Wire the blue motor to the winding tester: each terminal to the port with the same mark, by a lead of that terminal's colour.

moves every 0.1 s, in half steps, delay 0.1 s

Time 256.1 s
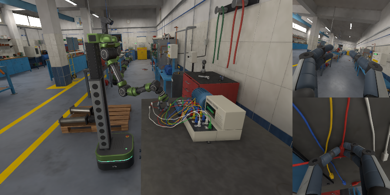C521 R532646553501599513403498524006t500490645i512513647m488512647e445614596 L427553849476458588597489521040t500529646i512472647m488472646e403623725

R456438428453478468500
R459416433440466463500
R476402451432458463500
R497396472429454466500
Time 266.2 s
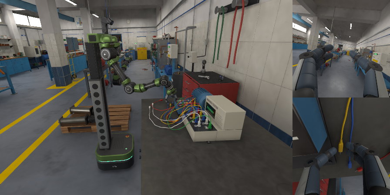C521 R553642582497599514400497500020t500482645i512518646m488518646e458608602 L427553848476458588597489521040t500529646i512472647m488472646e403623725

R498512501t500506498i500495499m500495499
R498512501t500516494i500487496m500487496
R497512500t500502500i500498500m500498500
R497514500t500508497i500493498m500493498
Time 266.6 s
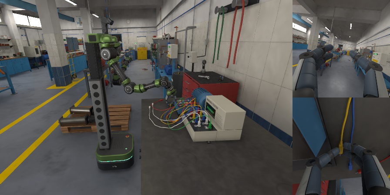C521 R553644582497599514400497500002t500491642i512510644m488510644e458609602 L427553848476458588597489521040t500529646i512472647m488472646e403623725

R497514500t500491504i500507503m500506503
Rt500490504i500508503m500506502
Rt500488505i500509503
Ri500504501
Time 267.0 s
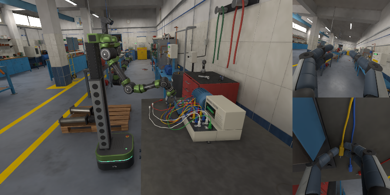C521 R553646582497599514400497500015t500483645i512516647m488515646e458609602 L427553849476458588597489521040t500529646i512472647m488472646e403623725

Rt500498501
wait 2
Rt500505500i500495500m500495500
hold
Rt500506500
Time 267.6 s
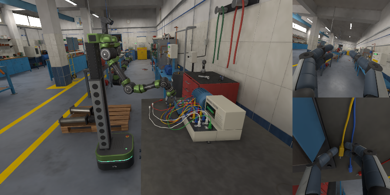C521 R553646582497599513400497500011t500485646i512514647m488513647e458609602 L427553849476458588597489521040t500529646i512472647m488472646e403623725

Rt500506500i500495500m500495500
Rt500502499i500499500m500499500
Rt500509495i500493497m500493497
Rt500516491i500487494m500487494
Rt500521489i500483492m500483492
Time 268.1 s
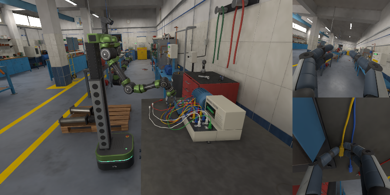C521 R553646582497599513400497500007t500488645i512512646m488512647e458609603 L427553849476458588597489521040t500529646i512472647m488472646e403623725

Ri500484493
hold
hold
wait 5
R497488500496494491500
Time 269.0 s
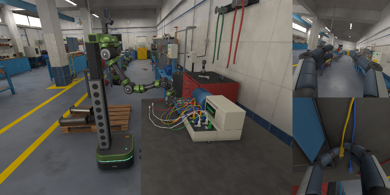C521 R553646582497599514400497500006t500489644i512512646m488512646e458609603 L427553849476458588597489521040t500529646i512472647m488472646e403623725

R496472501487486480500
R494448502474470465500t500517492i500486495m500485494
R494426502461456452500t500514494i500489496m500488495
R496414501451446444500
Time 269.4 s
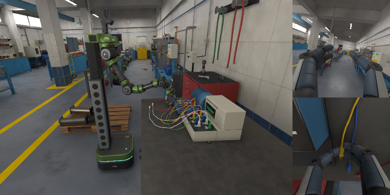C521 R553640582511599503402512486006t500489644i512512646m488512647e452613605 L427553848476458588597489521040t500529646i512472647m488472646e403623725

R499410496444444439500i500488495
R504410489438444441500t500517492i500486494m500486494
R510412483434448442500t500519491i500485494m500484493
R519412476431452445500t500520490i500484493m500483492
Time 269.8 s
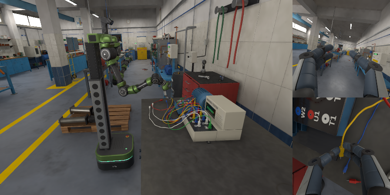C521 R555625580545587481419531451006t500489644i512512646m488512647e441618608 L427553849476458588597489521040t500529646i512472647m488472646e403623725

R529416468428456444500
R538420457425462447500t500519490
R546432448422468449500t500517492i500486494m500485494
R553450438422476453500t500519490i500484493m500483492
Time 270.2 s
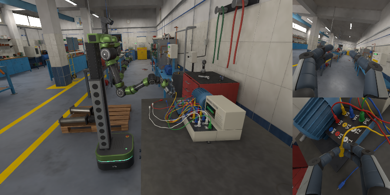C521 R561612574573558465442526423006t500490644i512512646m488512647e437619609 L427553849476458588597489521040t500529646i512472647m488472646e403623725

R559474433423482458500t500514494i500488495m500488495
R566502428425486467500t500513494i500489495
R570526430428490474500
R569546438440494483500t500516493i500487495m500486494
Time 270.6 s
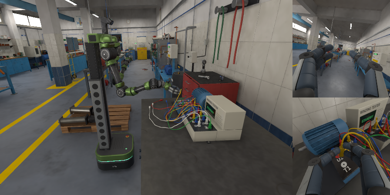C521 R572610563586526455453502412006t500489644i512512646m488512647e440618606 L427553849476458588597489521040t500529646i512472647m488472646e403623725

R562554449453496490500t500517492i500486494m500485494
R548548464469498498500t500519490i500484493m500483492
R532536476481498502500
R518520487
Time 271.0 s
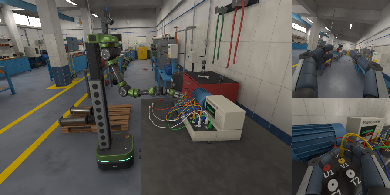C521 R581618556587512452454485412006t500490644i512512646m488512647e446615603 L427553848476458588597489521040t500529646i512472647m488472646e403623725

Rt500514494i500488495m500487495
R502502499t500513494i500489495m500488495
hold
hold
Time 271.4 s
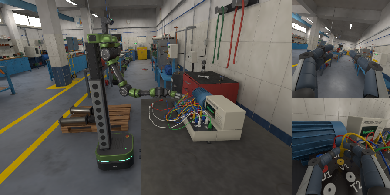C521 R582619555587512453455484412006t500489644i512512646m488513647e447614602 L427553848476458588597489521040t500529646i512472647m488472646e403623725

hold
R497504500t500517492i500486494m500485493
R497508500498500501500
R497514500m500484493
R497518500i500485494
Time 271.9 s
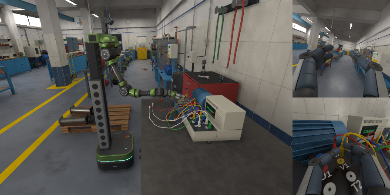C521 R582620555587512453455483412006t500490644i512512646m488513647e447614602 L427553848476458588597489521040t500529646i512472647m488472646e403623725

R498518501
R498516501
R498512501
hold
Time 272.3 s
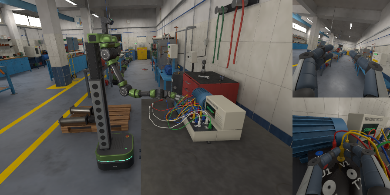C521 R582623555587512452455483413006t500490644i512512646m488512647e447614602 L427553848476458588597489521040t500529646i512472647m488472646e403623725

R497504500t500519491m500483493
Rt500521489i500483492m500481492
Rt500523487i500481491m500479490
Rt500524486i500480490
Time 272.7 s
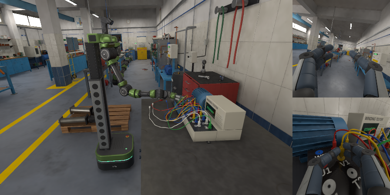C521 R582624555587512452455483413005t500490644i512512646m488513647e447614602 L427553849476458588597489521040t500529646i512472647m488472646e403623725

R497502500t500525486i500479490m500478489
R497512500501500502500t500525486i500478490m500477489
R498522501t500525485
R500530500501500504500i500478489
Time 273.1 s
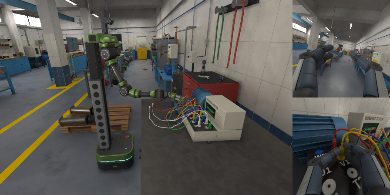C521 R582624555587512452455483413005t500490644i512512646m488513647e447614602 L427553849476458588597489521040t500529646i512472647m488472646e403623725

R500534500502500506500
R500534500
R500530500
R499532498
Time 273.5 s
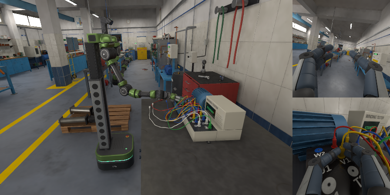C521 R582626555587513452455482413005t500491643i512513646m488513647e448614602 L427553849476459588597489521040t500529646i512472647m488472646e403623725

R499528498
R497518500501498502500
R497508500502498499500
R497502500
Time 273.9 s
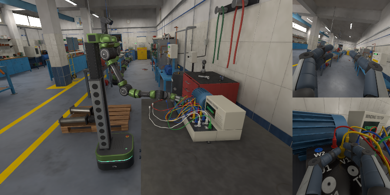C521 R582626555587512453455482413005t500491643i512513646m488513647e448614602 L427553849476459588597489521040t500529646i512472647m488472646e403623725

R497498500
hold
hold
hold
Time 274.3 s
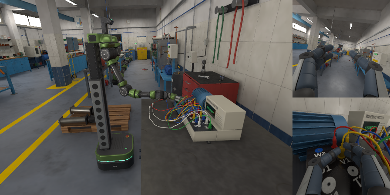C521 R582626555587512453455483412005t500491643i512512646m488513647e447614602 L427553849476458588597489521040t500529646i512472647m488472646e403623725

Rt500524487i500478490
Rt500515492i500487494m500485493
Rt500496500i500503499m500502498
Rt500482502i500514500m500513499
Rt500480502i500516501m500515500
Rt500483502i500514501m500513501
Rt500493500i500506500m500506500
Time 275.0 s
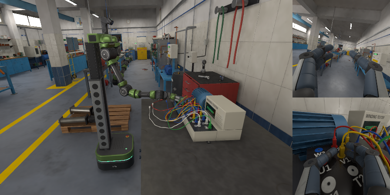C521 R582626555587513453455483412034t500474645i512525647m488525646e447614602 L427553848476458588597489521040t500529646i512472647m488472646e403623725

R498496501t500499500i500501500
hold
hold
R494496502
R477490510
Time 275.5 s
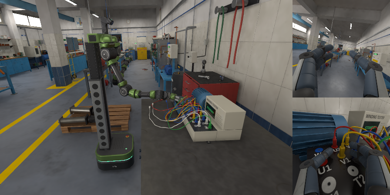C521 R582625555587512453455483412041t500471645i512528647m488528646e447614602 L427553848476458588597489521040t500529646i512472647m488472646e403623725

R453482520503500500500
R412470536518500504500
R375460547534500509500
R354464549552504519500
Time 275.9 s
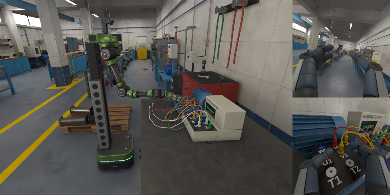C521 R571622560587518454456489411041t500471645i512528647m488528646e437619607 L427553848476458588597489521040t500529646i512472647m488472646e403623725

R349474546563510528500
R352484539569518535500
R354490532571524541500
R356494525571532544500
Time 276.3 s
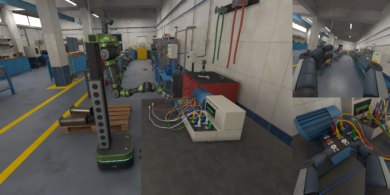C521 R551619566580543459451509413041t500471645i512528647m488528646e426622611 L427553849476458588597489521040t500529646i512472647m488472646e403623725

R358500521572538546500
R363508518570546547500
R370514513569550548500
R380526510566556551500
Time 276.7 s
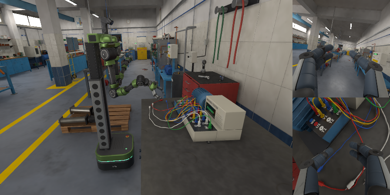C521 R528620570558575468431525432041t500471645i512528647m488529646e418623615 L427553849476458588597489521040t500529646i512472647m488472646e403623725

R389536506564560552500
R404552505562562553500
R420562503560560553500
R442570499553552550500
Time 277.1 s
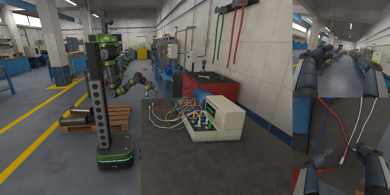C521 R509629572522597488406518471041t500471645i512528647m488529646e419623614 L427553849476458588597489521040t500529646i512472647m488472646e403623725

R462568499542542543500
R479556498530530533500
R489540498520518523500
R494522499
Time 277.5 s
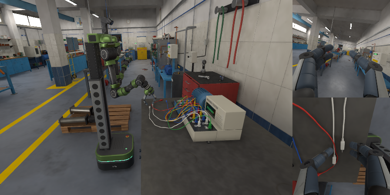C521 R504639572501600505400501492041t500471645i512528647m488529646e423622611 L427553848476458588597489521040t500529646i512472647m488472646e403623725

R497510500505504506500
hold
hold
hold
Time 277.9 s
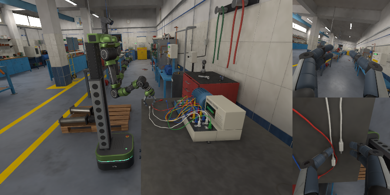C521 R504640572498600507400498494041t500471645i512528647m488529646e423622610 L427553848476458588597489521040t500529646i512472647m488472646e403623725

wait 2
R497506500t500508500i500492500m500492500
R497512500t500512500i500489500m500489500
R497516500t500505500i500496500m500496500
R499514498500502500500t500508497i500493498m500494498
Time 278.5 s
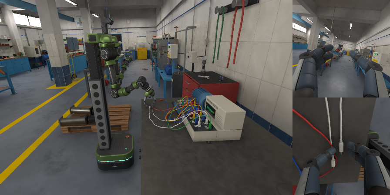C521 R504642572498600507400499494024t500480646i512520647m488521646e423622611 L427553848476458588597489521040t500529646i512472647m488472646e403623725

R499512498t500503500i500496500m500497500
R499512498t500507498i500495498m500496499
R497512500t500515494i500488496m500489497
R497512500t500499500i500500501m500500501
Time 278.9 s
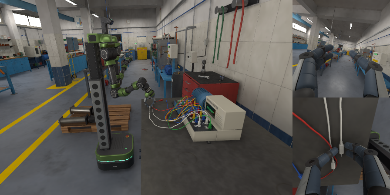C521 R504644572498600507400498494009t500488643i512513644m488515645e422622611 L427553848476458588597489521040t500529646i512472647m488472646e403623725

R497514500t500506498i500494499m500494499
R497514500t500491504i500506502m500504502
Rt500491504i500505502
Rt500489504i500506502
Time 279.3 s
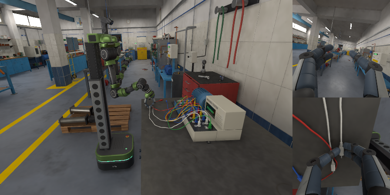C521 R504646572498600507400498494014t500484645i512515646m488515646e421622612 L427553849476458588597489521040t500529646i512472647m488472646e403623725

Rt500495502i500503501
Rt500498501
Rt500499501
hold
Rt500504500i500496500m500497500
Rt500506500i500495500m500496500
Rt500506500i500495500
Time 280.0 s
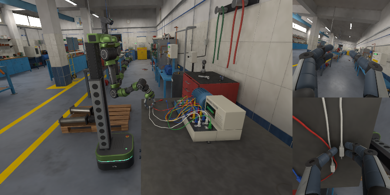C521 R504646572498600507400499494018t500482646i512517647m488516646e421622612 L427553849476458588597489521040t500529646i512472647m488472646e403623725

Rt500506500i500495500m500496501
Rt500501499i500494499m500496500
R497504500t500505498i500497499m500497499
Rt500513494i500492496m500492496
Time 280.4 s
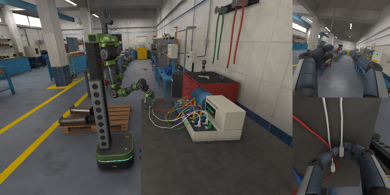C521 R504646572498600507400499495009t500486646i512512647m488512647e421622612 L427553849476458588597489521040t500529646i512472647m488472646e403623725

Rt500521490i500487494m500487494
Rt500521489i500484493m500485493
hold
hold
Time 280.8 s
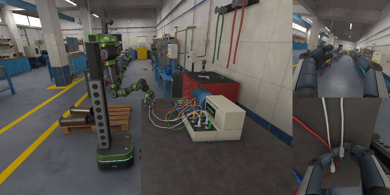C521 R504646572498600507400499495006t500489645i512512646m488512646e421622612 L427553849476458588597489521040t500529646i512472647m488472646e403623725

hold
hold
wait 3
R498486501494494492500
R497468502487488482500
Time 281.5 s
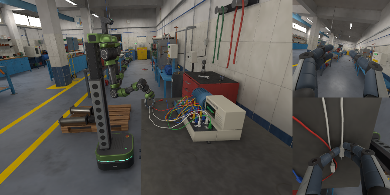C521 R504646572499600507400499494006t500490644i512512646m488513646e421622612 L427553849476458588597489521040t500529646i512472647m488472646e403623725

R500438503473476468500
R504416502460466457500
R513404500451458452500
R523402498446454451500
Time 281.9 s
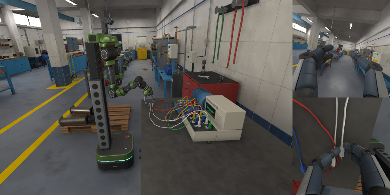C521 R505637571515599493403514480006t500490644i512512646m488513646e417623615 L427553848476458588597489521040t500529646i512472647m488472646e403623725

R538408494443454450500
R551414492441454452500
R565420486438454451500
R576426485437456452500
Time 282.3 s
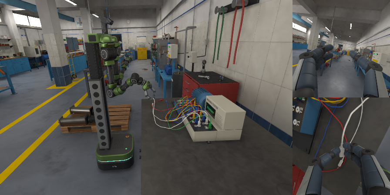C521 R513620570549582470420528446006t500490644i512512646m488513646e411623619 L427553849476458588597489521040t500529646i512472647m488472646e403623725

R587436482437460452500
R597444479435464454500
R608458477435468454500
R618470474434472455500
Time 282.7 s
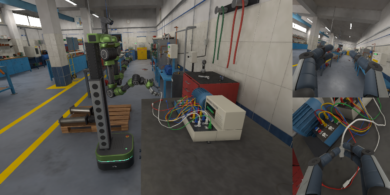C521 R529611567574553459441522422006t500490644i512512646m488513646e413623618 L427553849476458588597489521040t500529646i512472647m488472646e403623725

R624486469436478458500
R629502468437484462500
R632522463440490467500
R631540461445494474500
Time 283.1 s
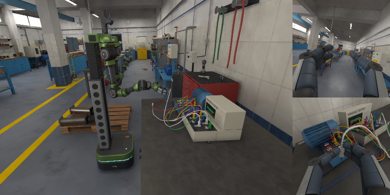C521 R550609562587521454453505412006t500490644i512512646m488513646e422622613 L427553849476458588597489521040t500529646i512472647m488472646e403623725

R618552464455498484500
R598554467468500494500
R566546475480500500500
R541534482
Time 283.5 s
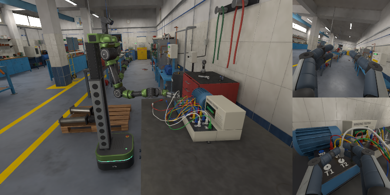C521 R567617556588505452453489412006t500490644i512512646m488513646e434620607 L427553848476458588597489521040t500529646i512472647m488472646e403623725

R520520490
hold
hold
hold
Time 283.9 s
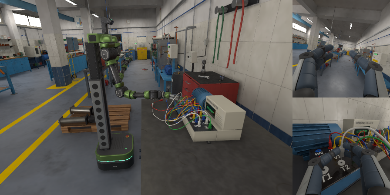C521 R570620555588505453453488412006t500490644i512512646m488513646e436619606 L427553848476458588597489521040t500529646i512472647m488472646e403623725

hold
R499504498t500523487i500481491m500481491
R499510498501500502500t500524486i500480490m500480490
R499514498
R499516498
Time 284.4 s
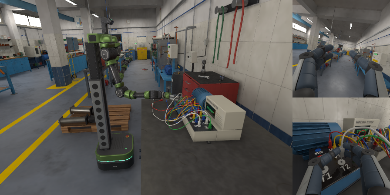C521 R570621555588505453453488412005t500490644i512512646m488513646e436619606 L427553848476458588597489521040t500529646i512472647m488472646e403623725

R499518498
R497518500
R497512500
hold
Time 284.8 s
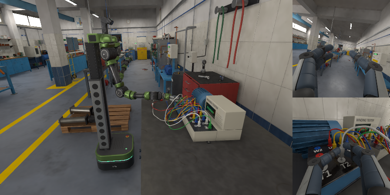C521 R570623555588505453453488412005t500490644i512512646m488513646e437619606 L427553849476458588597489521040t500529646i512472647m488472646e403623725

hold
hold
R499510498
R499514498
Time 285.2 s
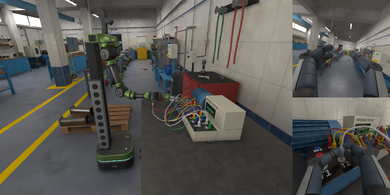C521 R570623555588505453453488412005t500491644i512512646m488513646e437618605 L427553849476458588597489521040t500529646i512472647m488472646e403623725

hold
hold
hold
hold
R500516500501500502500t500525486i500478490m500479490
